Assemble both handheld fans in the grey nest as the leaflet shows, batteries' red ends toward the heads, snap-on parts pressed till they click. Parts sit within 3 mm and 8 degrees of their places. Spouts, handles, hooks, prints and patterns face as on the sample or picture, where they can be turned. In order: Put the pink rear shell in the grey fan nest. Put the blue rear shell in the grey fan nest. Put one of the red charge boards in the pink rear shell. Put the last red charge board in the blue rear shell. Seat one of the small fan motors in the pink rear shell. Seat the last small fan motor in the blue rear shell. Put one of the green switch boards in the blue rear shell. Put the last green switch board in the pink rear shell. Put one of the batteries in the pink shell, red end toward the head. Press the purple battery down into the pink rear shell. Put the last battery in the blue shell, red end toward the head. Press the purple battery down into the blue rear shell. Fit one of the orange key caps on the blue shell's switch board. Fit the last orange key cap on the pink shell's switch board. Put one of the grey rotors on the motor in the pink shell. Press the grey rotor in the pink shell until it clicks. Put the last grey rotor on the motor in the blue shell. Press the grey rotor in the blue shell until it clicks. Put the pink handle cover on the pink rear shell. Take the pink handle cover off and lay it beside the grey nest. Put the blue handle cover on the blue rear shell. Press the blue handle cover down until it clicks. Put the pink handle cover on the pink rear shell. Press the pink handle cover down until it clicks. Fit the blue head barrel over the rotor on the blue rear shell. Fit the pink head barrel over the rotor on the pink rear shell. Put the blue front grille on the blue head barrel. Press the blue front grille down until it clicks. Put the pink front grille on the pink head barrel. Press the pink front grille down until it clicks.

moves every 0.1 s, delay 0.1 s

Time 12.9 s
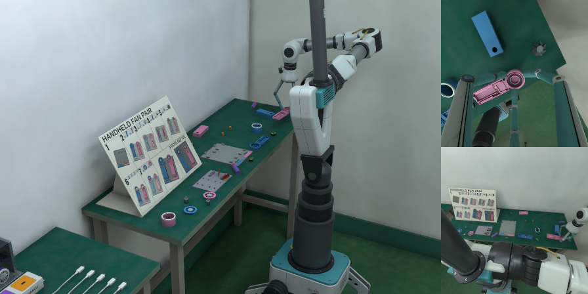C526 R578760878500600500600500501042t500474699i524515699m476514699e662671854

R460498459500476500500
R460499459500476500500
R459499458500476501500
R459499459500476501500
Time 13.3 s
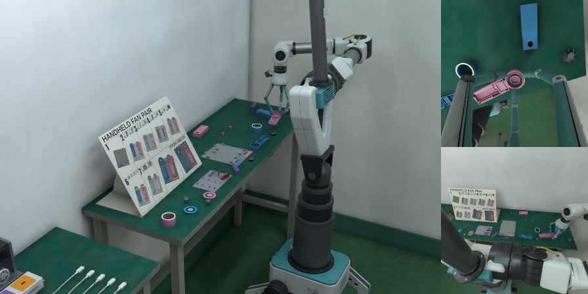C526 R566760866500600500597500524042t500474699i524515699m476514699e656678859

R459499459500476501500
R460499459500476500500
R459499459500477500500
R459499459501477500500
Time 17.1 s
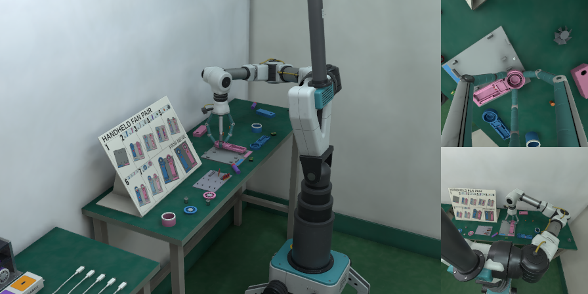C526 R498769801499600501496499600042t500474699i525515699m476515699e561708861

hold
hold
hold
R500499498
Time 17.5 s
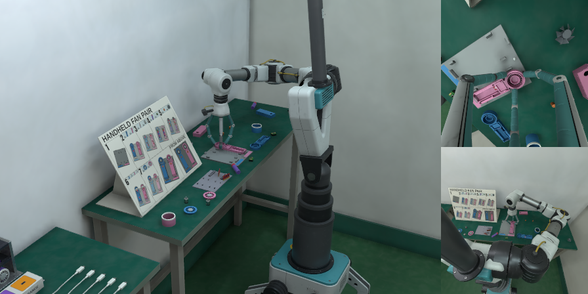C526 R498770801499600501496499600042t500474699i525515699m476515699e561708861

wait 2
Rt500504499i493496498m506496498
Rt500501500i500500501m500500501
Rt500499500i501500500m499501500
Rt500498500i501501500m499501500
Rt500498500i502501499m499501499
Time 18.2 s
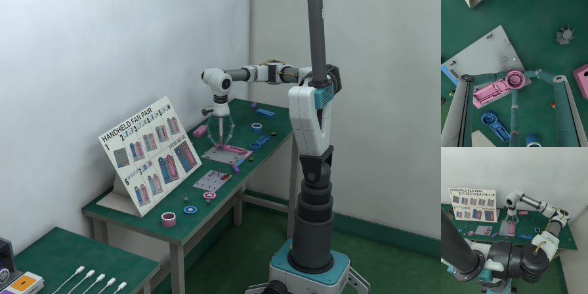C526 R498770801499600501496499600046t500472699i526516699m475516700e561708861

Rt500498500m499501500
Rt500497500
Ri500499500m499500500
Ri500499501m499500500
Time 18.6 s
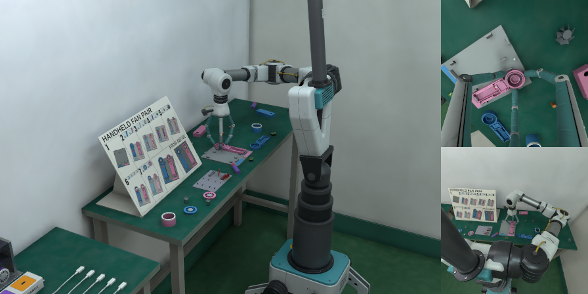C526 R498770801499600501496499600051t500468699i528516699m473516699e561708861

R500498499t500499500
R500497499m499500500
R501495499
R501494499
R501494499
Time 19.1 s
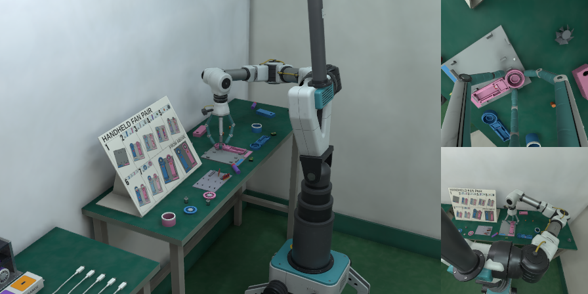C526 R498769801499600501496499600051t500468699i528516700m472516699e561708861

R500494499
hold
hold
hold
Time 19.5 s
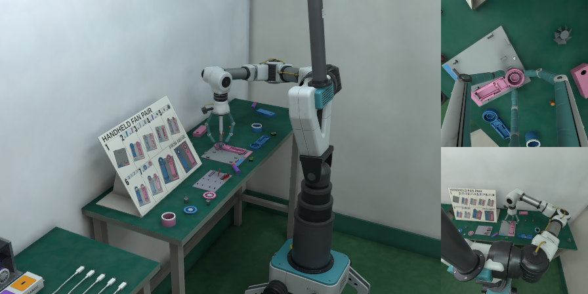C526 R498768801499600501496499600051t500468699i528516700m472516699e561707861

hold
R501494499
R503490500500501500500t500498500i502501500m498501500
R509489504500504500500
R517490510500507500500i501501500
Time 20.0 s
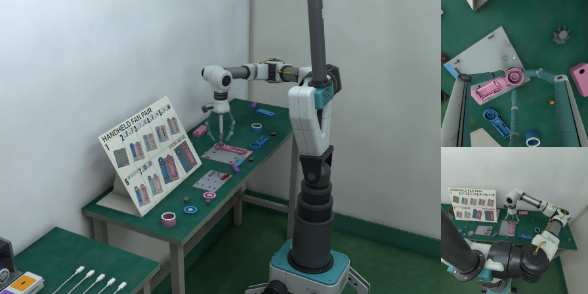C526 R499766801499600501497499600054t500466699i529517700m471517699e562706862

R529493518500512500500
R540494526500517500500
R549496531500521500500
R553496535500523500500
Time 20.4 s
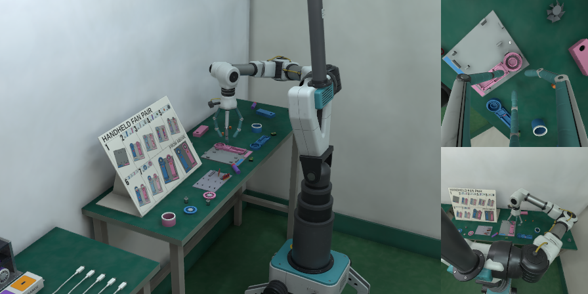C526 R510764809499600501514499599055t500466699i529517700m471517699e575705868

R555496536500524499500
R555496536499524499500
R555496535499524499500
R555496535500524499500
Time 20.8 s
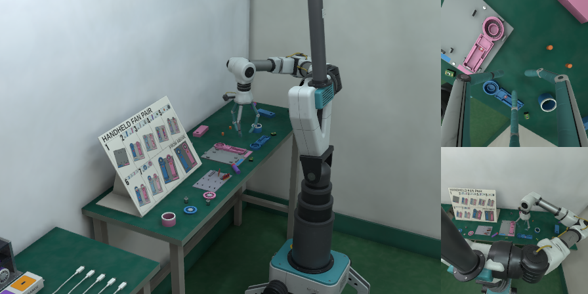C526 R528763821499600500540500592055t500466699i529517700m471517699e599703873

R556496536500524499500
R556496536500524499500
R556496536500524500500
R556496536500524500500
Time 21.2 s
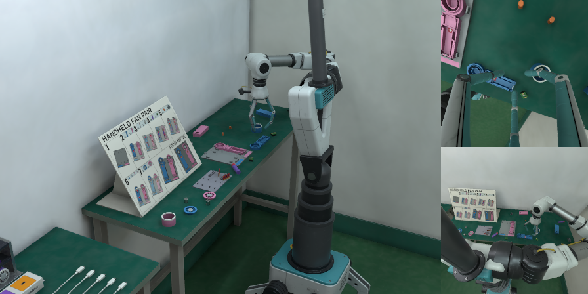C526 R546762833499600500563500578055t500466699i529517700m471517699e625697872

R555496535500524499500
R554496535500523499500
R550496532500521499500
R544496528500519500500
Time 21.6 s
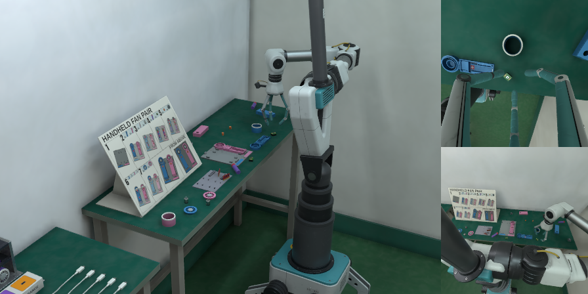C526 R564761845500600500581500559055t500466699i529517700m471517699e650687863

R533497520500514500500e542482474
R521499513501509500500
R511500507
hold
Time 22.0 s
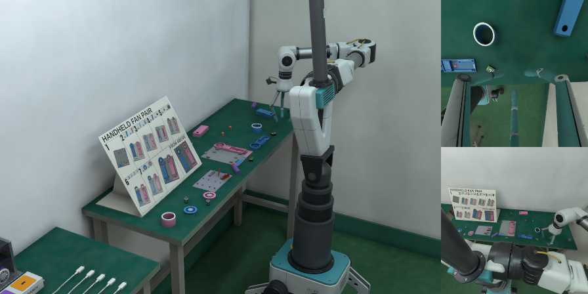C526 R572761850500600500588500548055t500466699i529517700m471517699e661682856

R502500500500501499500
hold
hold
hold
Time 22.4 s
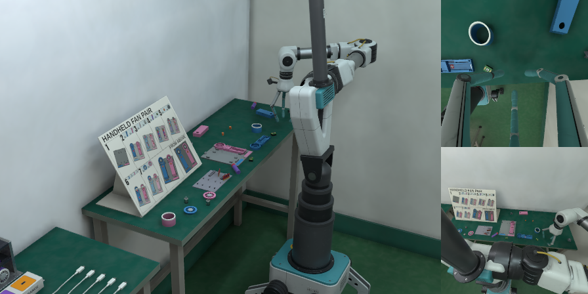C526 R573761851500600500588500547055t500466699i529517700m471517699e661682856

hold
B499500503
B495502513
B490504527
B484506540
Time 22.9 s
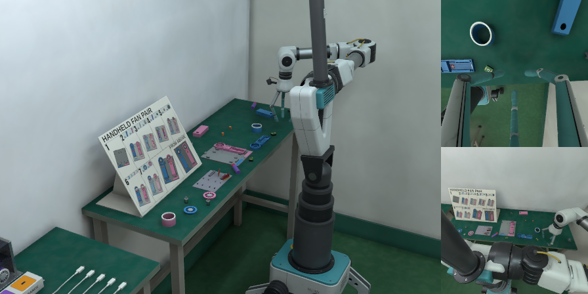C526 R571762849500600500587500549055t500466699i529517700m471517699e657682857

B479507552
B476508561
R500498498 B474508568
B472508571
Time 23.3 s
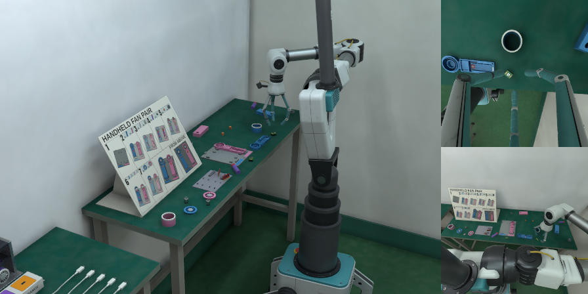C526 R557761836500600500578500563055t500466699i529517700m471517699e640682859

B471508572
B472508571
B474508566
B477507558
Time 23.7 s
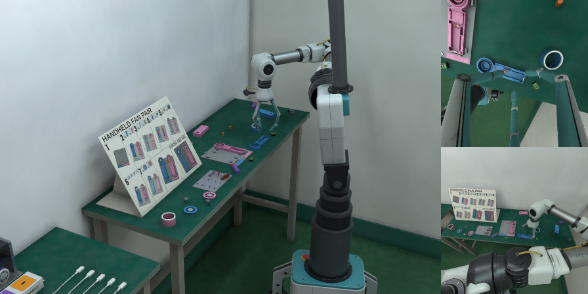C526 R544761817501600500562500579055t500466699i529517700m471517699e620682857

B481506548
B486505536
B492503523
B497501510
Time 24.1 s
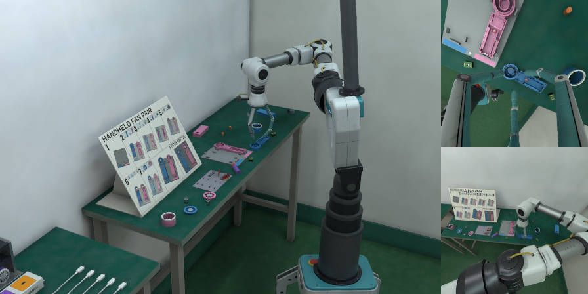C526 R537761803500600500551499586055t500466699i529517700m471517699e609682854

hold
hold
hold
hold
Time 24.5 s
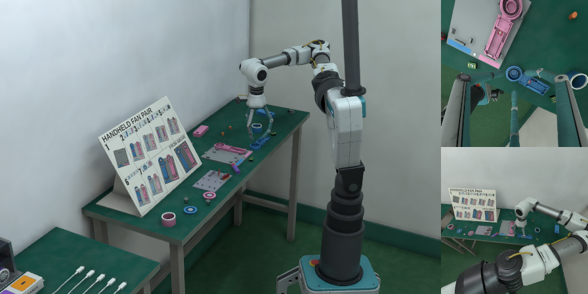C526 R537761803500600500550500587055t500466699i529517700m471517699e609682854

hold
R501502498
R501505498
R501508497
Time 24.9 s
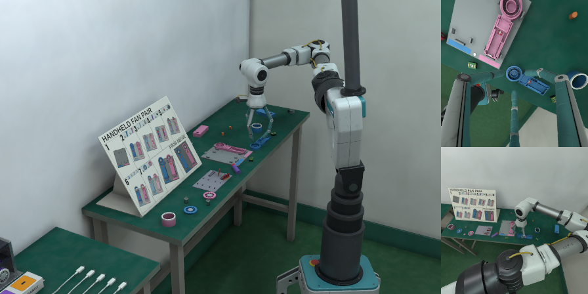C526 R537762802500600500550500587055t500466699i529517700m471517699e608682854

R501509497
R501509498
R501507499500500501500
R501504499
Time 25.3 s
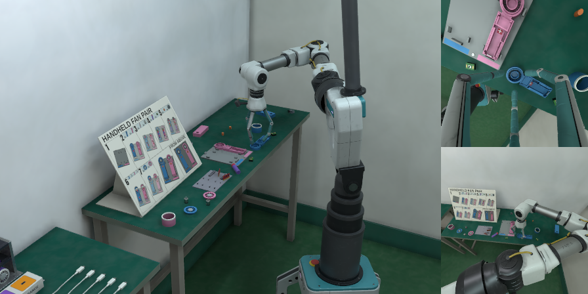C526 R537765802500600500550500587055t500466699i529517700m471517699e608683854

hold
hold
hold
R500502499
R500505499
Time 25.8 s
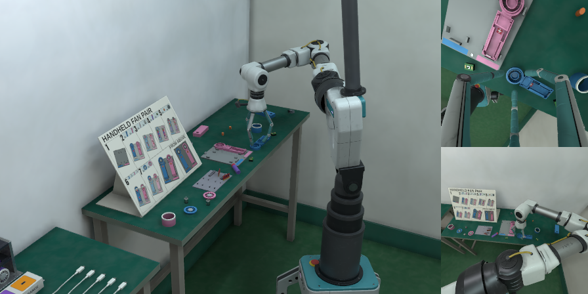C526 R537766802500600500550500587055t500466699i529517700m471517699e608682854

R500511499
R501515499
R501514499
R501511499
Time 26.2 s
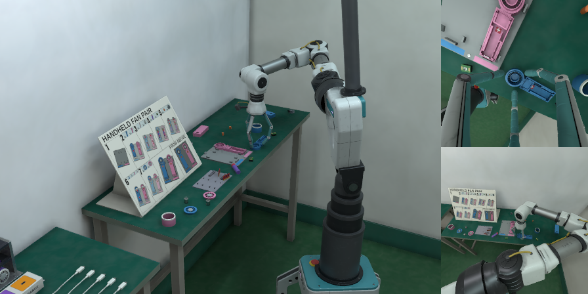C526 R537771802500600500550500587055t500466699i529517700m471517699e607683854

hold
hold
hold
Rt500502500i497498500m502499500
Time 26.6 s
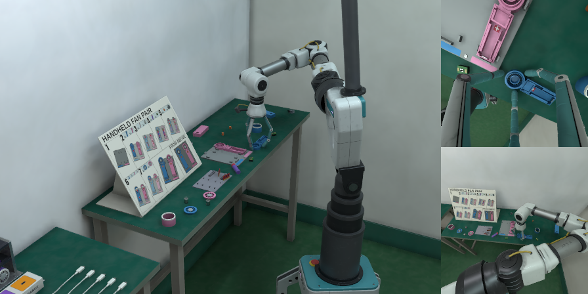C526 R537772802500600500550500587055t500466699i529517700m471517699e607683854

Rt500504500i496497500m504498500
Rt500504500i496497500m504498500
Rt500504500i495497500m504497500
Rt500504500i495498500m504497500
Rt500500501i499500500m500499500
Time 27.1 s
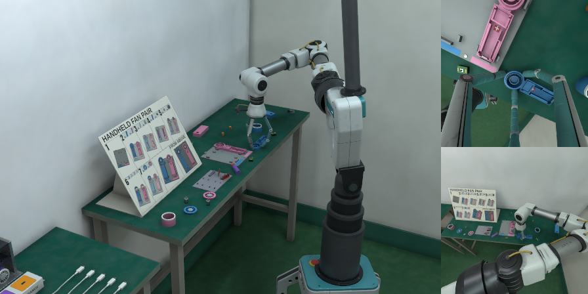C526 R537772802500600500550500587045t500471699i524514700m475515700e607683854

Rt500504499i494497498m506497499
R500499499t500508498i489493497m511494497
Rt500510497i488492496m513493496
hold
hold
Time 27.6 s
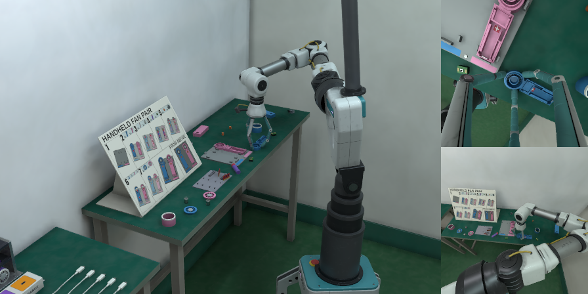C526 R537772802500600500550500587042t500472699i523513700m476514699e607683854

hold
R501494499m511493497
R501488499
R498479498500503500500
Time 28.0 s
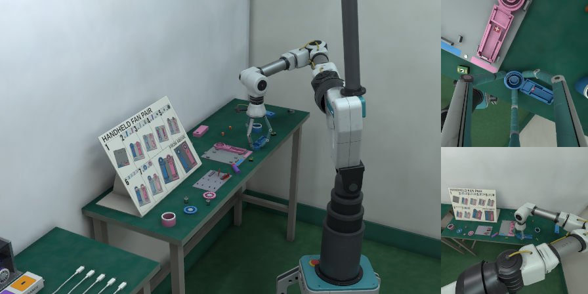C526 R537771802500600500550500587042t500472699i523513699m476515699e607683854

R494474496500506500500
R485476492500514500500
R476482489500523500500
R466489485500532500500t500508498i488494496
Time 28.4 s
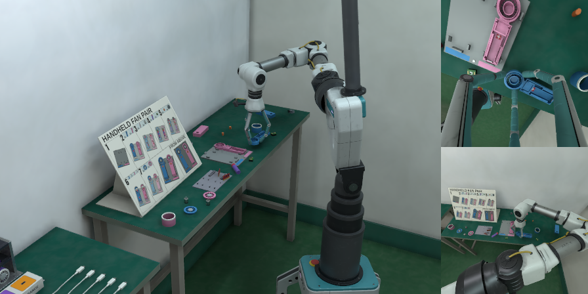C526 R533764801500600500561500579042t500472699i523513699m476515699e603684854

R459494482500538501500
R456496480501542501500
R454496479501543501500
R454497479501544501500
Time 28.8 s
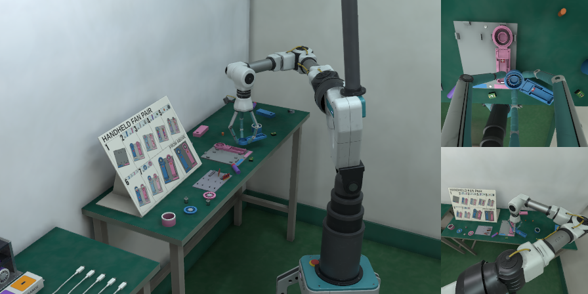C526 R519763795500600500589500545042t500472699i523513699m476514699e586691853

R453497479500544502500e450515486
R453497480500545502500
R454496480500544502500
R455497480500543502500
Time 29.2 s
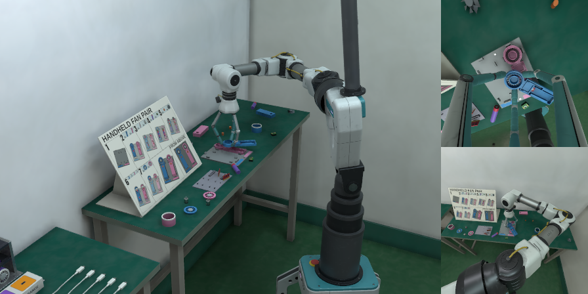C526 R505762790499600501600501503042t500472699i523513699m476514699e573695849

R458498481500540502500
R466503484500534501500
R475508488500526501500
R485511493500516501500
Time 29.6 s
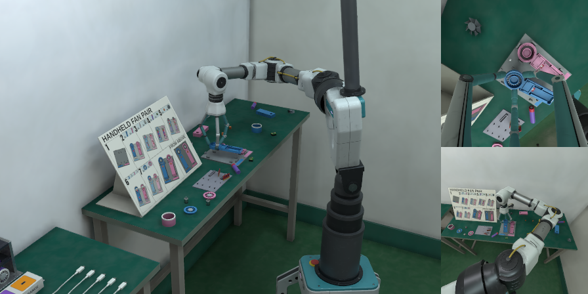C526 R491763784498600501592502461042t500472699i523513699m476514699e559699843

R493511496
R498508498
R500504498500501501500
R500502499
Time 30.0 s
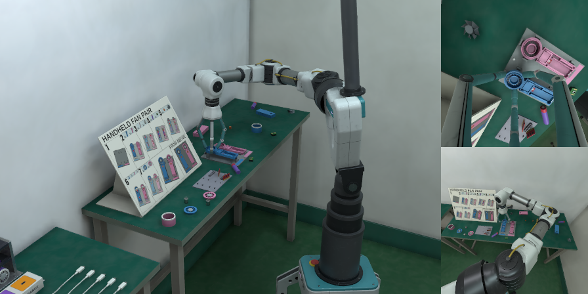C526 R488766783498600501588503452042t500472699i523513699m476514699e556701841

hold
hold
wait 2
R501499499499500500500
R501500498
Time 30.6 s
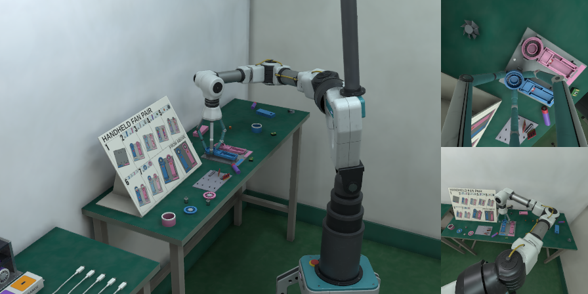C526 R488767783497600501587503452042t500472699i523513699m476514699e556701841

R501502498
R501503498499500500500
R501504499
R501504499
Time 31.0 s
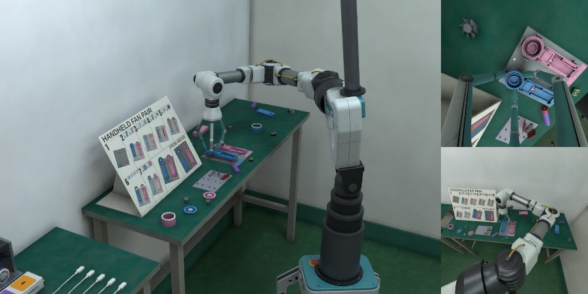C526 R488768783497600500587502451042t500472699i523513699m476514699e557702841

R501504499
R501504499
hold
Ri489494497m512492496
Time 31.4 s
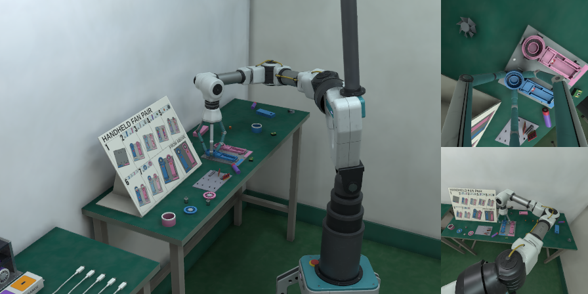C526 R488770783497600500587502451042t500472699i523513699m476514699e557702841

hold
hold
Rt500504499i494497499m506496499
R501498499t500501500i500500501m500500501
Rt500499500i501500500m499501500
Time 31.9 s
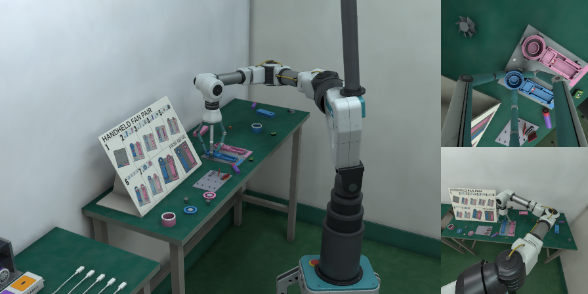C526 R488770783497600500587502451043t500471699i523513699m475514699e557702841

R501497499t500498500i501501500m499501500
R501496499t500498500i502501499m499501499
R501495499
R501494499i503501500m499500500
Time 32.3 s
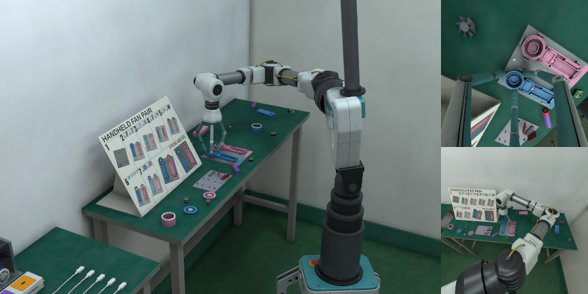C526 R488770783497600500587502451048t500469699i525515699m474516699e557702841

R501493499i502501500m499500500
hold
Rt500499500i501501500
hold
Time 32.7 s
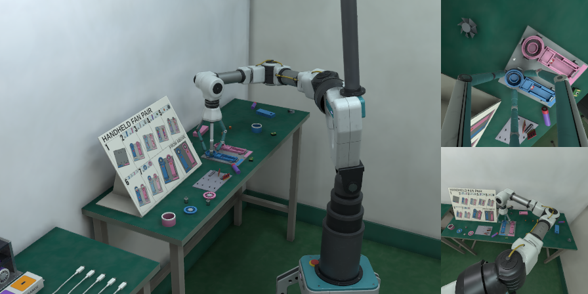C526 R488768783497600500587502451050t500469699i528516699m473516699e557702841

hold
hold
R501494499
R502490497t500502500i498499500m502499500
R504488490500498499500t500507500i493496500m507496500
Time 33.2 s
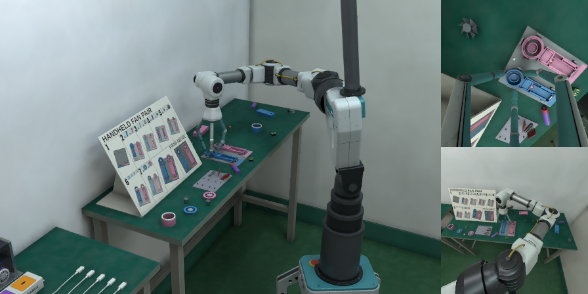C526 R488767783497600500587502451050t500468699i528516699m473516699e557701841

R508489482500496499500t500511500i490494500m510494500
R512492469501493499500t500511500i490495500m509494500
R516494457501491499500t500510500i491495500m508495500e482501489
R518496447501488499500t500503500i495497499m505498499
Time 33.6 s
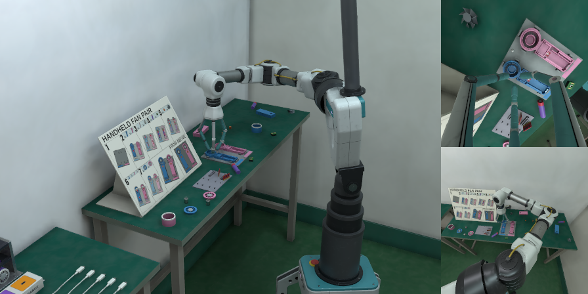C526 R491764774498600500590502457023t500483699i515509699m484509699e552702839

R517496442500487499500i500499500m501500500
R514496439500486499500t500500501i499500500m501500500
R512496438500486499500t500505499i494497499m505497499
R508497442500487499500t500501501i499500501m500500501
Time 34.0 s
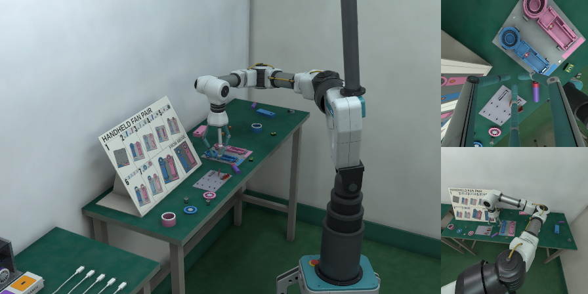C526 R496763755499600500596501471016t500485699i512507699m488507699e541704830

R506497448500489499500t500502500i499499500m501499500
R504497461500492500500t500500501i502501501m498501501
R502498473500494500500
R501500485
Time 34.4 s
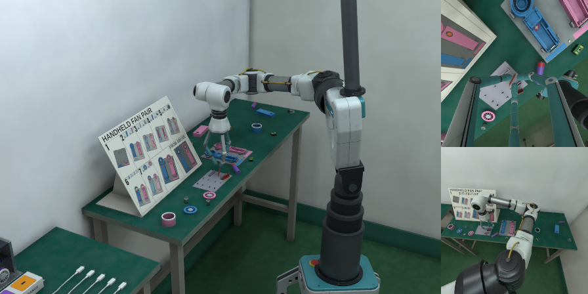C526 R497763741500600501598500482015t500486700i512507699m488507699e532705821

R501502493
R501503497
hold
hold
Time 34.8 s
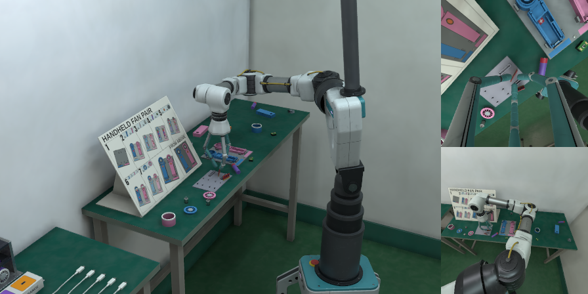C526 R497764740500600500599500483016t500486700i512507700m487507699e531706820

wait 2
R501501499
R501504499
R501509499
R501513499
